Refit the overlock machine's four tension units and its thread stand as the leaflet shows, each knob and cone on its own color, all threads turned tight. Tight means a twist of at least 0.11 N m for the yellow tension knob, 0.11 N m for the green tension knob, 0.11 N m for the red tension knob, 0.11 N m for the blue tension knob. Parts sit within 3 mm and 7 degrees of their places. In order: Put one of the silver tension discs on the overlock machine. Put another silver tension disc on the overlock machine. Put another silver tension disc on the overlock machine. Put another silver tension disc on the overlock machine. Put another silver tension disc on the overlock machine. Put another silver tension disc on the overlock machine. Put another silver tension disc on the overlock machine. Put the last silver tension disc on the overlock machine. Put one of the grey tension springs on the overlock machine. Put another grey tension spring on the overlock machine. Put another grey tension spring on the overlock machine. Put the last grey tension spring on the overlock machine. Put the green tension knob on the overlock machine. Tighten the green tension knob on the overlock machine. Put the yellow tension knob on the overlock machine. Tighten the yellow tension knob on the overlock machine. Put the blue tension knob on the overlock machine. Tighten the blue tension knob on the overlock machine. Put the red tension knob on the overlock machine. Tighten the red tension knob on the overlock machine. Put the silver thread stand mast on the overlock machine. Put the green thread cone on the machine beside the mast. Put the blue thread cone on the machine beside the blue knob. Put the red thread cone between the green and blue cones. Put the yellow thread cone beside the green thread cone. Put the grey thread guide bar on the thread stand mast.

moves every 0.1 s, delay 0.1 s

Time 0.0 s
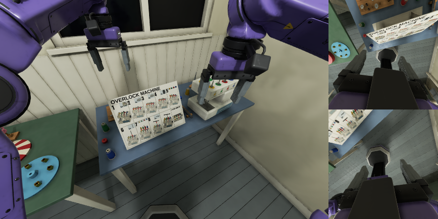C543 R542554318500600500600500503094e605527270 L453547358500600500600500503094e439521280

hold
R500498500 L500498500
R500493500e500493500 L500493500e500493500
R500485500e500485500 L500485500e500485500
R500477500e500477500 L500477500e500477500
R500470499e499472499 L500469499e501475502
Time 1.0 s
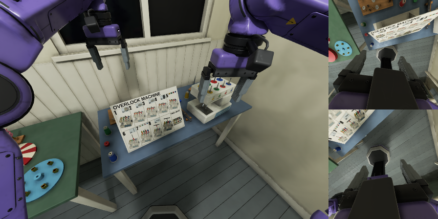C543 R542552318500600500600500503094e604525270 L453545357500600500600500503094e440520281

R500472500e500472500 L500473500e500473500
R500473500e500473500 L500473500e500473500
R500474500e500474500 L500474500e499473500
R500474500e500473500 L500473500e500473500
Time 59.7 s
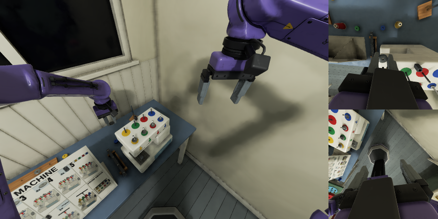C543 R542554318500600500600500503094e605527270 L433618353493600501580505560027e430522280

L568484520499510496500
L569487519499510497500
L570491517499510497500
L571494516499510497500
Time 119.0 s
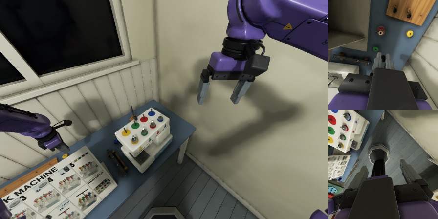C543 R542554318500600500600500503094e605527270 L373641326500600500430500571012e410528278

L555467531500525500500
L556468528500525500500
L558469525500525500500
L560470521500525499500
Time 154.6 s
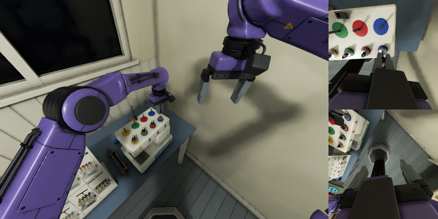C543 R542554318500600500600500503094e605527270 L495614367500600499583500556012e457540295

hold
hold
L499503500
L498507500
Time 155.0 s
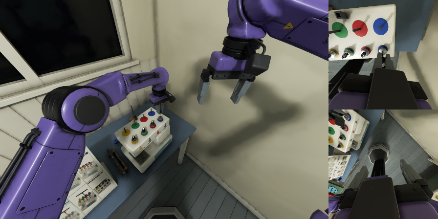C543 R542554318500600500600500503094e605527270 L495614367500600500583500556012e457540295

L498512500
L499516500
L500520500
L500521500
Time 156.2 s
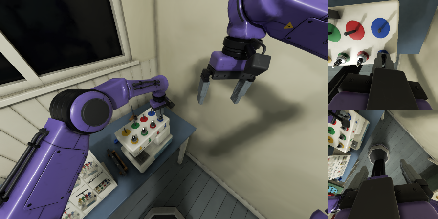C543 R542554318500600500600500503094e605527270 L495623367500600500583500556022e457543296

L500500500
L500498500
L500487500
L498475500500500500520
L488468499500498500500
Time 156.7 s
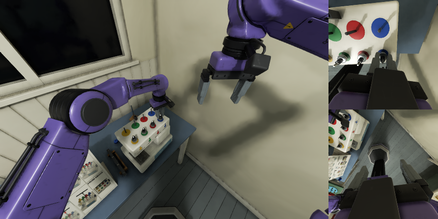C543 R542554318500600500600500503094e605527270 L495620367500600500583500556042e457542296

L475470497500495500500
L457477494500492500500
L442485493500489500500e464473487
L432493491499487500500
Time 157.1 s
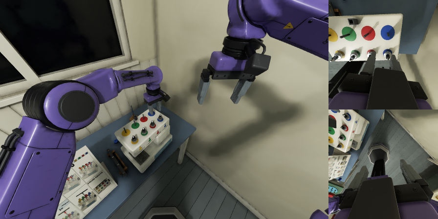C543 R541554318500600500600500503094e605527270 L483611366500600501578500562042e450534292

L429500489499486500500
L430507487499486500500
L432513486500486500500
L433519485500486500500
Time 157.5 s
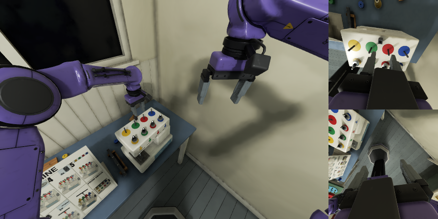C543 R542554318500600500600500503094e605527270 L460613362500600500567500574042e438527287

L435524485500486500500
L437529484499486500500e470499494
L439533484499487501500e471502496
L441537483500487501500
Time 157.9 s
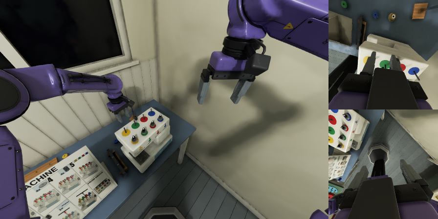C543 R542554318500600500600500503094e605527270 L439622357501600500554500584042e427526285

L444541483500487501500
L446543482500486500500
L448545481500486500500
L449546480500487500500
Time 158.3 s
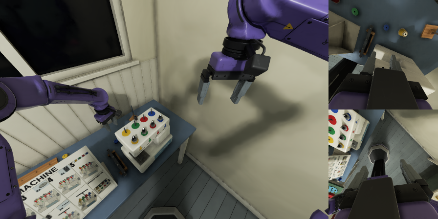C543 R542554318500600500600500503094e605527270 L420636351501600500541500591042e419529285

L451547479500487501500
L452547477500487501500
L453547475500487501500
L454547472500487500500e473522502
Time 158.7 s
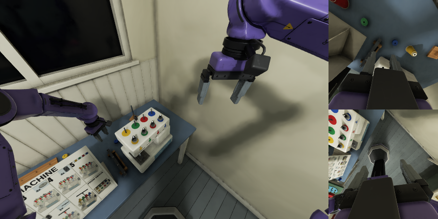C543 R542554318500600500600500503094e605527270 L404651344500600500526500596042e412535287

L455547470500487500500e472524501
L457547468501487500500e472525500
L460547468501488501500e475526500
L469543473500490501500
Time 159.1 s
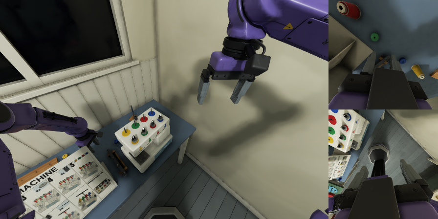C543 R542554318500600500600500503094e605527270 L390667334501600500512500599042e403544287

L478537480500493501500
L488523490500496500500
L495512495
hold
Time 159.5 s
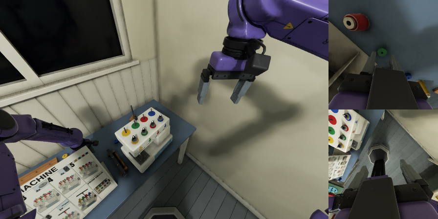C543 R542554318500600500600500503094e605527270 L384677329500600500505500600042e399550288

hold
hold
hold
L500509500
L501518499
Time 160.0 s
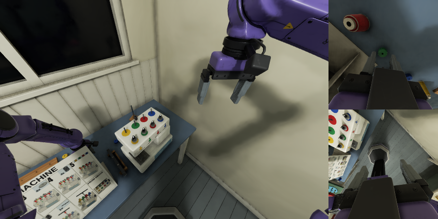C543 R542554318500600500600500503094e605527270 L384677329500600500505500600042e399550288

L501523498
L500521498
L500516499
L500512500
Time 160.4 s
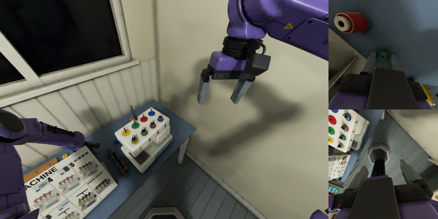C543 R542554318500600500600500503094e605527270 L384684328500600500505500600042e398556290

hold
hold
hold
L500500500500500501460
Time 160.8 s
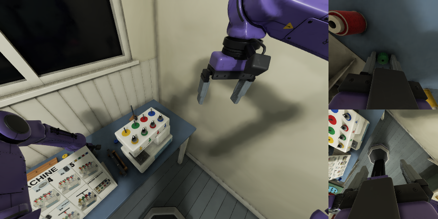C543 R542554318500600500600500503094e605527270 L384686328500600500505500600042e398558291

L500500500500500501460
L500500500500500500460
L500500500500500500490
L500500500500500500490
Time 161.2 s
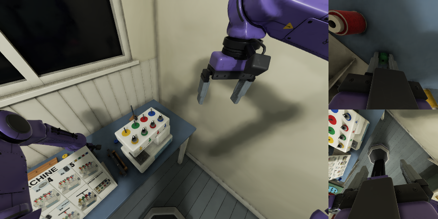C543 R542554318500600500600500503094e605527270 L384686328500600500505500600028e398558291

L500500500500500500490
hold
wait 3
L500486500
L502472501
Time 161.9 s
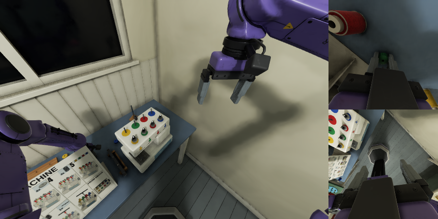C543 R542554318500600500600500503094e605527270 L384686328500600500505500600028e399557291

L509454506
L519445510500499500500
L529441515
L536443519
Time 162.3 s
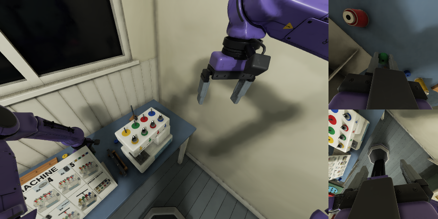C543 R542554318500600500600500503094e605527270 L389670331500600501505499600028e404544288

L541446522499498500500e529465492
L543447523e529469492
L544448523499498500500
L544448522500498500500
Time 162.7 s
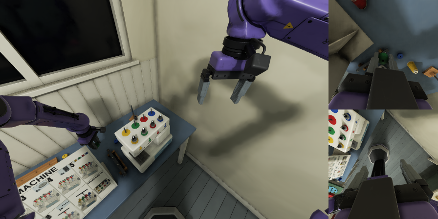C543 R542554318500600500600500503094e605527270 L402651338499600500503500600028e414532285

L545449521
L546449521500498499500
L548450519500498499500
L550452517
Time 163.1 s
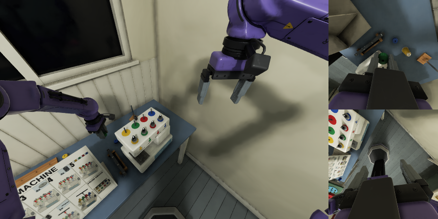C543 R542554318500600500600500503094e605527270 L417635345500600500500500600028e424525282

L553454514500498500500
L556457511500497500500e528487491
L559461507e529489490
L561466503499497499500e529490490
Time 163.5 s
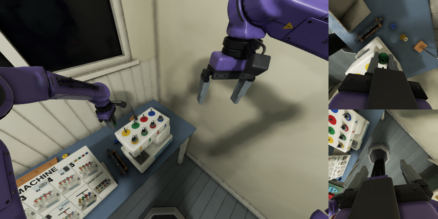C543 R542554318500600500600500503094e605527270 L436620350499600501497499600028e434520278

L564473497499497499500e532492489
L566480491e533492489
L567488485500498500500e534493487
L565495480500498500500e533495487
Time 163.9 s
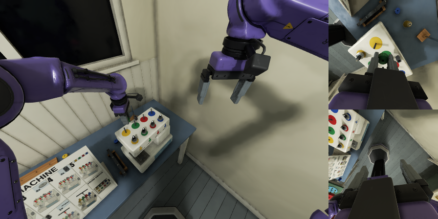C543 R542554318500600500600500503094e605527270 L457612348500600500495500600028e446517275

L556503479e528498489
L543508482
L525508488500499499500
hold
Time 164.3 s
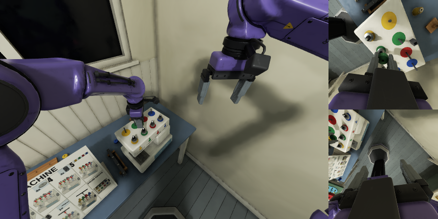C543 R541554318500600500600500503094e604527270 L473613342499600500493500600028e454517272

hold
L500500500
hold
hold
L500502500
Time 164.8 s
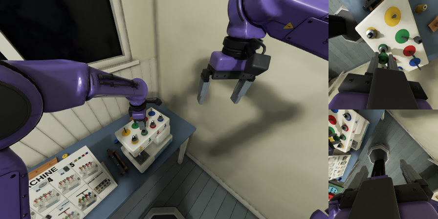C543 R542554318500600500600500503094e605527270 L474614341500600500492500600028e454516271

L500505500
L499508500
L500509500
L500509500
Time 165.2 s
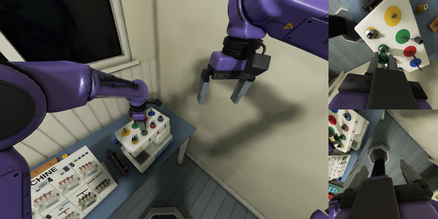C543 R542554318500600500600500503094e605527270 L474616341500600500492500600028e454517272

L500508500500504500500
L500508500500523500500
L500504501500545500500
L500501501500563500500
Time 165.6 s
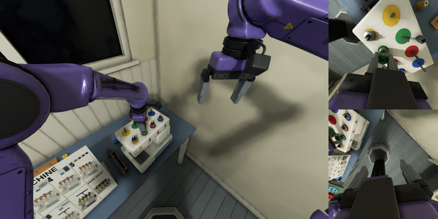C543 R542554318500600500600500503094e605527270 L474618341500600500513500599028e452518274

L500501501500570500500e464504513
L501501501500572500500
L501501501500572500500
L501501501500573500500
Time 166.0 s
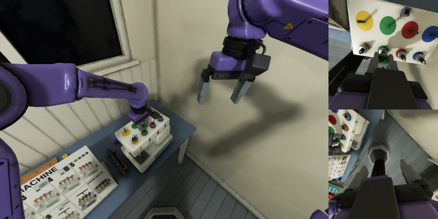C543 R542554318500600500600500503094e605527271 L474618341500600500580500560028e441519278

L501501501500573500500e463514514
L501501501500573500500
L501501501500572500500
L501501501500572500500
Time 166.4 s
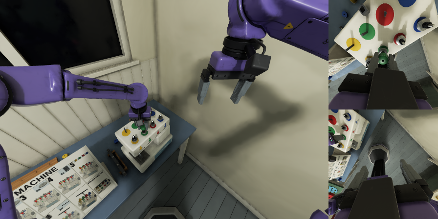C543 R542554318500600500600500503094e605527270 L474618341500600500598500481028e429524282

L501501501500572500500e468522514
L501501500500572500500
L501501500500572500500
L501501500500573500500e475526512
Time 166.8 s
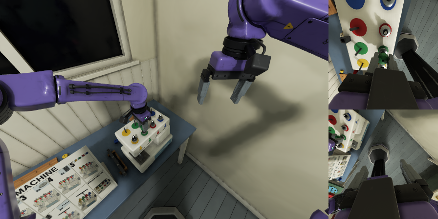C543 R542554318500600500600500503094e605527270 L474618341500600500553500415028e420531286

L501501500500573500500
L500501500500573500500
L500501500500572500500e481527511
L500501500500572500500
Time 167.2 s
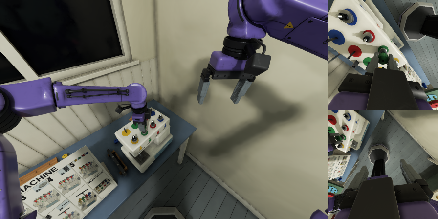C543 R542554318500600500600500503094e605527270 L474618341500600500473500404028e413539290

L500501500500572500500
L500501500500573500500e487526508
L500501500500573500500
L500501501500573500500e489528508
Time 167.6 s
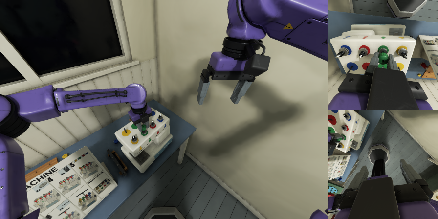C543 R542554318500600500600500503094e605527270 L474618341500600500411500455028e408547292

L500501501500572500500
L500501501500572500500
L500501501500572500500e494525506
L500501501500572500500
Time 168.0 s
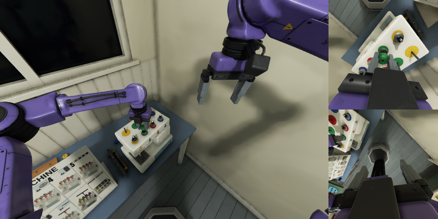C543 R542554318500600500600500503094e605527271 L474618341500600500406500534028e405555295

L500501501500572500500
L500501501500573500500e497524505
L500501501500569500500
L500501501500550500500
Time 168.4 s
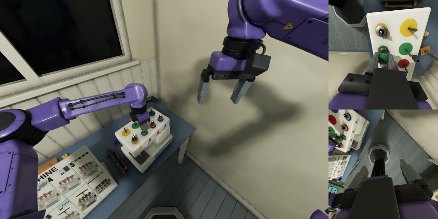C543 R542554318500600500600500503094e605527270 L474618341500600500461500592028e404563296

hold
hold
hold
hold
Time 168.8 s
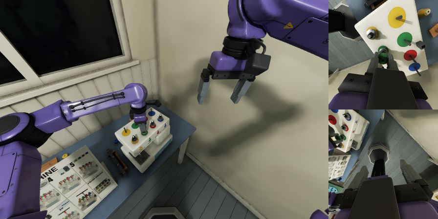C543 R542554318500600500600500503094e605527271 L474618341500600500484500599028e403564296

L500501501500501500512
hold
hold
L500499500
L500499499500496500500
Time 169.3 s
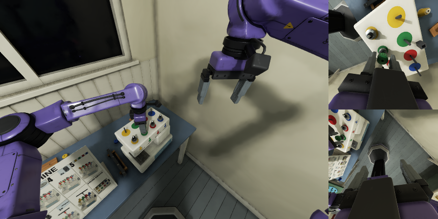C543 R542554318500600500600500503094e605527270 L474618341500600500485500599040e403565296

L500499499500477500500e500495499
L500500500500454500500
L500500500500437500500
L500500500500430500500e504478496
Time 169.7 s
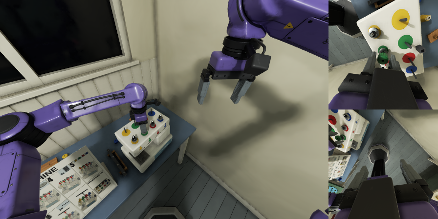C543 R542554318500600500600500503094e605527270 L474618341500600500456500590040e404561296

L500499500500428500500
L500499500500428500500e505479496
L500499500500428500500
L500500500500428500500
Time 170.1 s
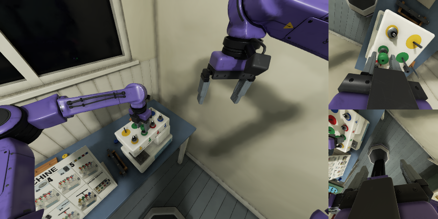C543 R542554318500600500600500503094e605527270 L474618341500600500404500529040e405554294

L500500500500428500500e509477494
L500499500500428501500
L500499500500428500500e510478493
L500499500500428500500
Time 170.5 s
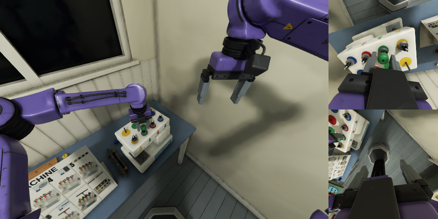C543 R542554318500600500600500503094e605527270 L474618341500600500414500449040e409546292

L500500500500428500500
L500500499500428500500e515475492
L500500500500428500500
L500499500500428500500
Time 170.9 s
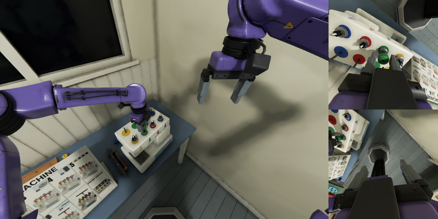C543 R542554318500600500600500503094e605527270 L474618341500600500480500402040e413537289

L500500500500428500500e521476490
L500499500500428500500
L500500500500428500500
L500499500500428500500e527478488
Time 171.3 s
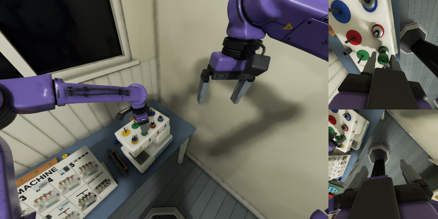C543 R542554318500600500600500503094e605527270 L474618341500600500559500419040e421529286

L500500500500428500500
L500500500500428499500
L500500500500428499500
L500499500500432500500e531486488
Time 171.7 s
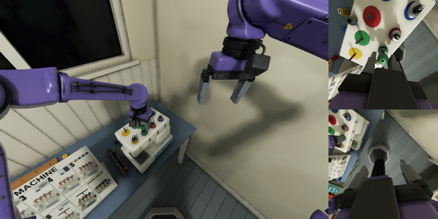C543 R542554318500600500600500503094e605527270 L474618341500600500599500489040e431523281

L500499500500452500500
L500499500500474500500
L499500500
L499500500500498500460
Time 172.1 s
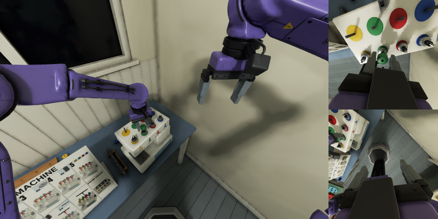C543 R541554318500600500600500503094e605527270 L474618341500600501591500541040e436520279

hold
hold
L500500500500501500500
L500500500500505500500
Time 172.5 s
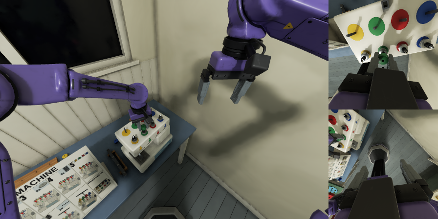C543 R542554318500600500600500503094e605527270 L474618341500600500591500542027e437520279

L501500500500524500500
L501500500500545500500
L501500500500563500500
L500500500500570500500e466518514
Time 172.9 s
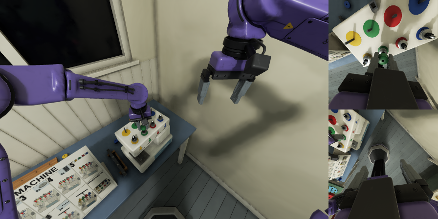C543 R542554318500600500600500503094e605527270 L474618341500600501600500503027e432522281

L500500500500572500500
L500500500500572500500
L500500500500572500500
L500500500500572500500e473525513
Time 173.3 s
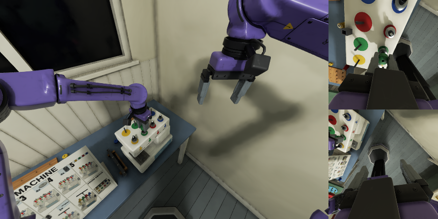C543 R542554318500600500600500503094e605527270 L474618341500600500570500428027e421529285

L500500500500572500500
L499500500500572500500
L499500500500572500500e480527510
L499500500500572500500
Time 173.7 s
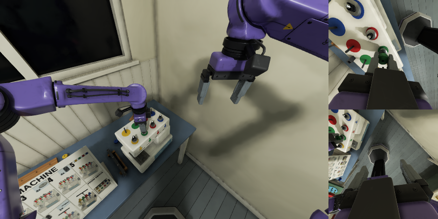C543 R542554318500600500600500503094e605527270 L474618341500600500494500400027e413537289

L499500501500572500500
L499500501500572500500e486526509
L499501501500571500500
L499501501500571500500
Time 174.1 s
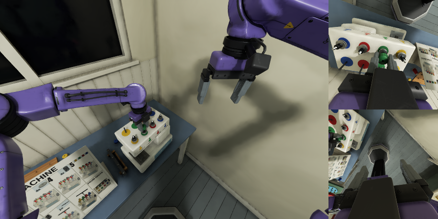C543 R542554318500600500600500503094e605527270 L474618341500600499422500437027e408546292

L499501501500572500500e490525507
L499501501500572500500
L500501501500572500500
L500501501500572500500e495524506
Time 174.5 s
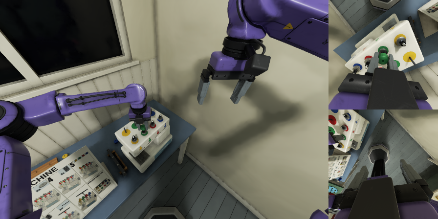C543 R542554318500600500600500503094e605527271 L474618341500600499401500515027e405554294

L500501501500572500500
L500501501500572500500
L500501501500572500500e497524505
L500501501500568500500
